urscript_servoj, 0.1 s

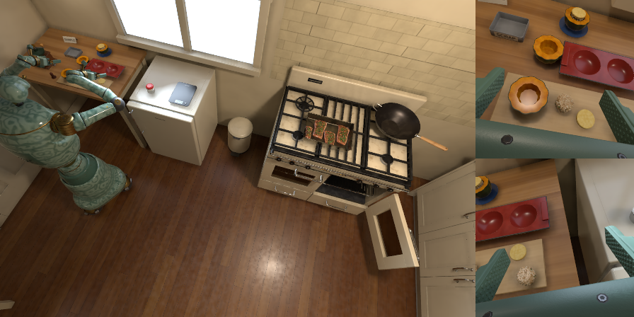R joints 83 36 -55 128 89 -134 -63, 535 -154 1126, 80 -1 -60, 0 -100 1, 110. L joints 74 42 -44 126 83 -127 -80, 557 210 1124, 80 1 -61, 1 -100 0, 110. Torso joints 296. Base. Camera -479 -1391 2474, 44 8 -90, 27 -96 4
servoj([1.4441, 0.6330, -0.9642, 2.2385, 1.5544, -2.3465, -1.1061]) # right
rq_move(0) # right
servoj([1.2892, 0.7247, -0.7609, 2.1987, 1.4549, -2.2110, -1.3895]) # left
rq_move(0) # left
set_torso([0.296])
set_base([0.000, 0.000, 0.0000])

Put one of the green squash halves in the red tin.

set_base([0.002, 0.021, 0.0014])
